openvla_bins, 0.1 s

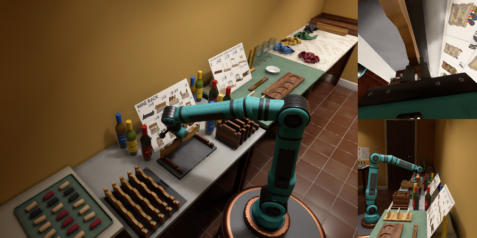R 11 113 1420, 23 57 79, -72 -45 53, 14. Base. Camera 1085, 1 -77 -64

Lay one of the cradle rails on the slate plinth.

128 130 130 128 128 128 0 128 128 128
